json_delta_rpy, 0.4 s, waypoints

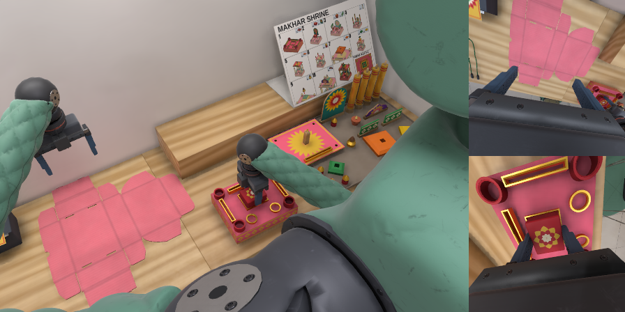R 587 -121 75, 0 -1 -100, -99 11 0, 55. L 809 304 318, 0 0 -100, 0 -100 0, 110. Base. Camera 7 294 1043, 57 -35 -74, -56 -83 -4

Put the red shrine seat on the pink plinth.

{"right": {"position": {"x": -1.1, "y": 0.7, "z": -2.1}, "rotation": {"roll": -0.1, "pitch": -0.1, "yaw": 0.0}, "grip": 0.62}, "left": {"position": {"x": 0.0, "y": -0.2, "z": 0.1}}}
